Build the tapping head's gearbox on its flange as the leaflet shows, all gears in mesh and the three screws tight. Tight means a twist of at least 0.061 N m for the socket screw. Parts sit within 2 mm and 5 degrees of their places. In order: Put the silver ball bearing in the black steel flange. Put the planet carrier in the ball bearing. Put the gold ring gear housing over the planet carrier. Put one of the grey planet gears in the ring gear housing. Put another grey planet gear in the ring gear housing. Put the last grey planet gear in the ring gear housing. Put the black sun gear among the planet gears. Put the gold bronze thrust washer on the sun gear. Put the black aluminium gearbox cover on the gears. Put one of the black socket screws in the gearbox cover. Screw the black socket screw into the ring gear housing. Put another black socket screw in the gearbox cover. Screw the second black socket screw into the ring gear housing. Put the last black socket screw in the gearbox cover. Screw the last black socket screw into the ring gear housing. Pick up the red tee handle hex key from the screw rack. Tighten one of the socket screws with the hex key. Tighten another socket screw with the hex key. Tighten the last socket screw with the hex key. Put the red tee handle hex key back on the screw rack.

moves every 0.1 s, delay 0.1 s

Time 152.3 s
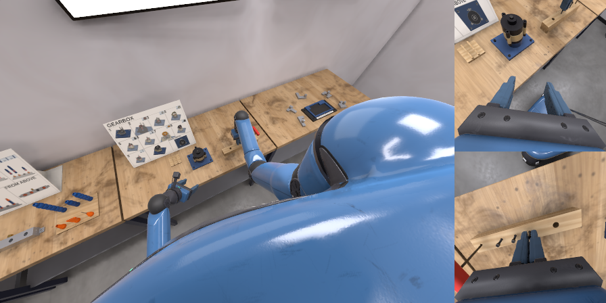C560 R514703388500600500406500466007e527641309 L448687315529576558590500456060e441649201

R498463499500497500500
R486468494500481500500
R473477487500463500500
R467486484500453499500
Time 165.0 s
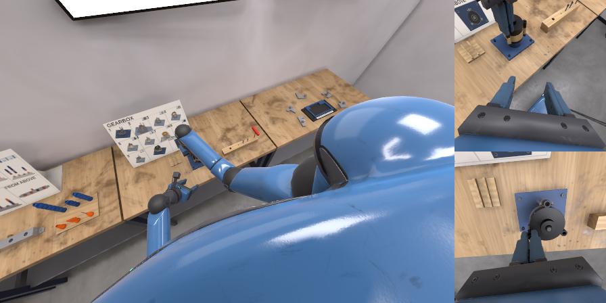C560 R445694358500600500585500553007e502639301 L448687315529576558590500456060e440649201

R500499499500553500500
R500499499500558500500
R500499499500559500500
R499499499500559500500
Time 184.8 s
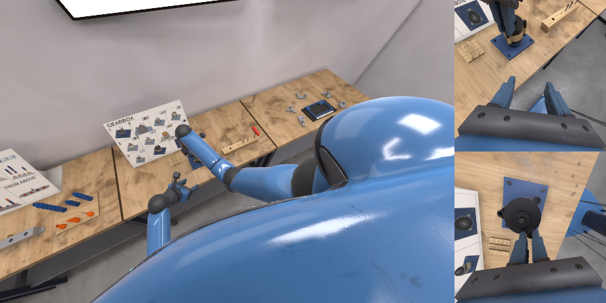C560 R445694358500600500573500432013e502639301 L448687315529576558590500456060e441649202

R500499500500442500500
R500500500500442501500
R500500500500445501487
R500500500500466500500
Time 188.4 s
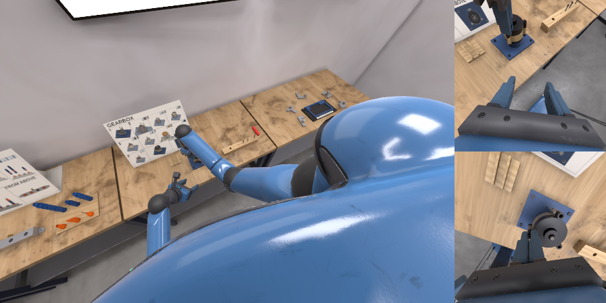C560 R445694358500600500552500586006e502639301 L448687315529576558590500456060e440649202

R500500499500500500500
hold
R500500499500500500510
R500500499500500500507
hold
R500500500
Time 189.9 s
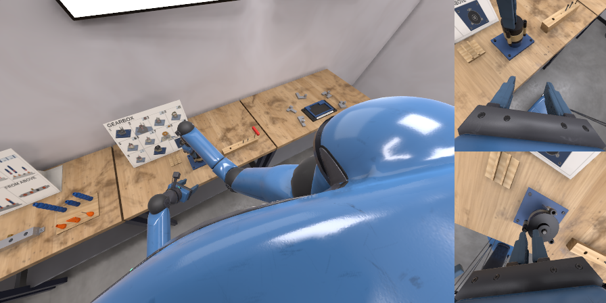C560 R451690360500600500539500592013e504639302 L448687315529576558590500456060e441649202

R548501522500461500500
R548503522500459500500
R547504522500459500500
R547504522500459499500
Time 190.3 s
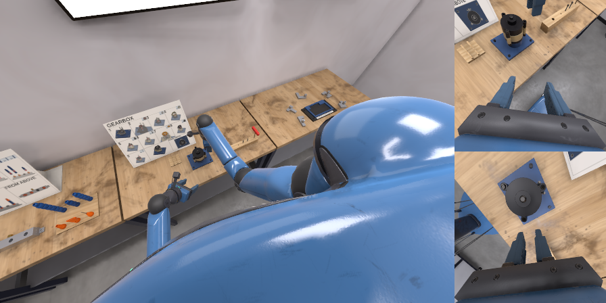C560 R471690369499600500480500598022e512642302 L448687315529576558590500456060e440649201

R547503522500459499500
R547503523500459499500
R548503523500459500500
R548503523500460500500
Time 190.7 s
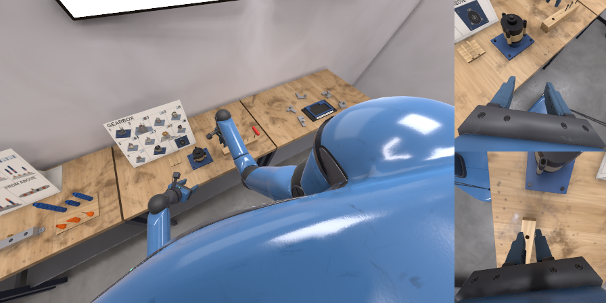C560 R492692379500600499427500568022e520643305 L448687315529576558590500456060e441649202

R547504522501460500500
R545506521501460499500
R543508520500463499500
R532510516500472500500
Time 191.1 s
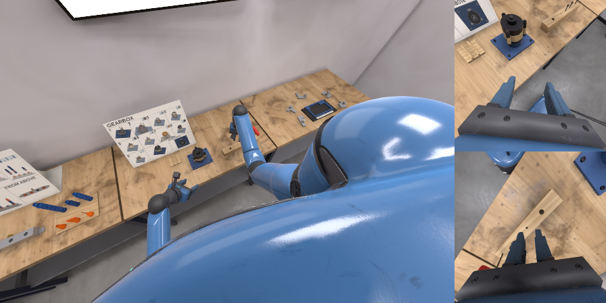C560 R511694387500600500402500521022e526642309 L448687315529576558590500456060e440649201

R520512509500482500500
R510510504501490499500
R504506502501496499500
R501504500
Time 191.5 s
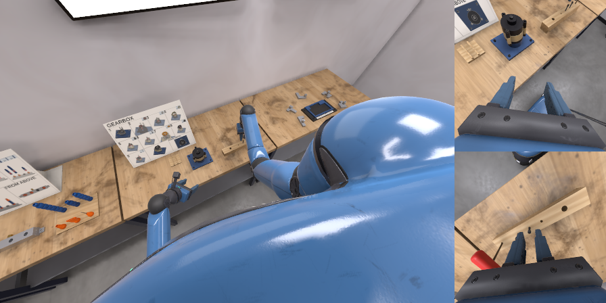C560 R521699392500600500401500490022e530640312 L448687315529576558590500456060e440649201

hold
hold
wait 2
R499500500
hold
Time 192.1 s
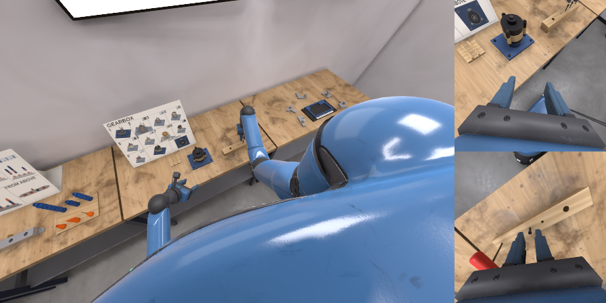C560 R522700392500600500401500490022e530640312 L448687315529576558590500456060e440649201

hold
hold
R500505500
R500510500
R500511500
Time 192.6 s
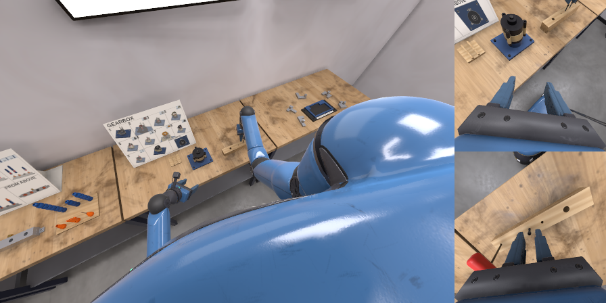C560 R521702392500600500401500490022e530640312 L448687315529576558590500456060e441649202

R500510500
hold
R500501499
hold
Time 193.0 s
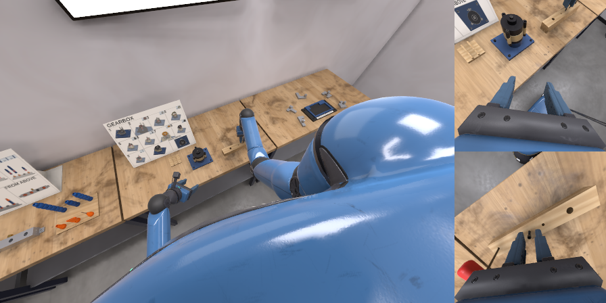C560 R521705392500600500401500490022e530640313 L448687315529576558590500456060e441649201

R500500499500500500478
hold
hold
hold
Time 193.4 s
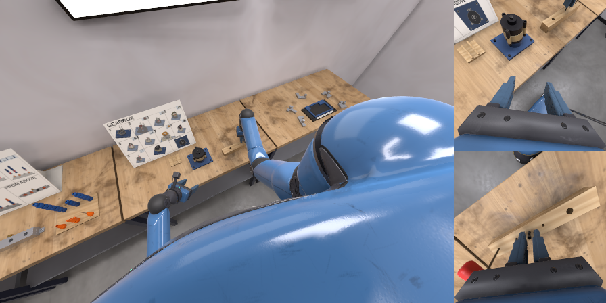C560 R521705392500600500401500490009e530640312 L448687315529576558590500456060e441649202

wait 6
R501500501
hold
R500500500
hold
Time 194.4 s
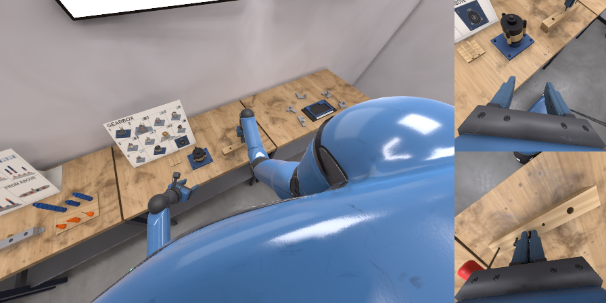C560 R521705392500600500401500490007e530640313 L448687315529576558590500456060e441649202

hold
R500490500
R500479500
R500468500
R498463499500497500500
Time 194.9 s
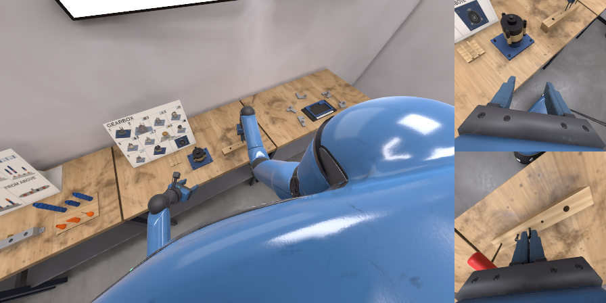C560 R521699392500600500401500490007e530640312 L448687315529576558590500456060e441649201

R485469496500480500500
R471479493499461500500
R464487491499451500500
R462492491500449500500
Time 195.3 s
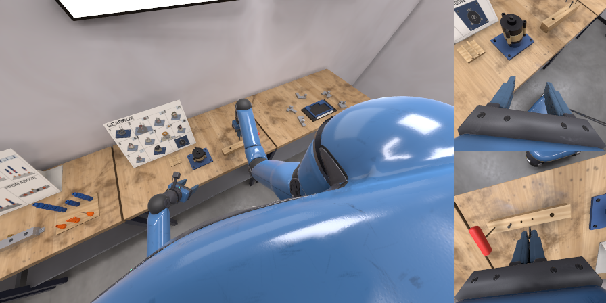C560 R513687390500600500413500452007e527640312 L448687315529576558590500456060e440649202

R461495490500448500500
R462496490500447500500
R462495491500447500500
R462495491500448500500
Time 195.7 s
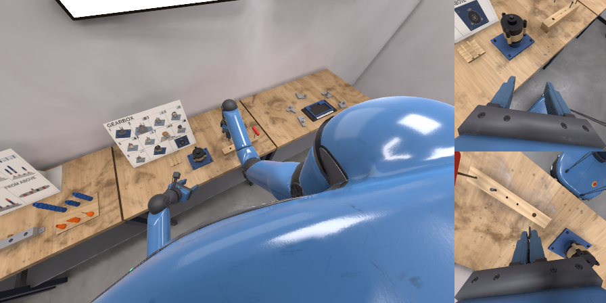C560 R498685386501600500465500406007e521640311 L448687315529576558590500456060e441649202

R462495490499448500500
R461495490499448500500
R461495491500448501500
R462495491500447501500
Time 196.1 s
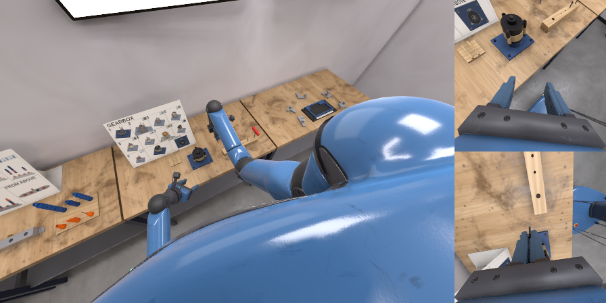C560 R479682382501600500551500414007e514638312 L448687315529576558590500456060e441649202

R462495490500447500500
R461495490500448500500
R461495490500448501500
R462495491500449501500
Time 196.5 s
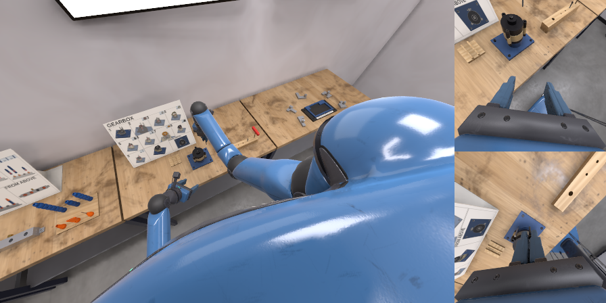C560 R461680378501600500597499478007e506635313 L448687315529576558590500456060e440649202

R466497492500455500500
R473499493500464500500
R484501495500477501500
R492502498500489501500
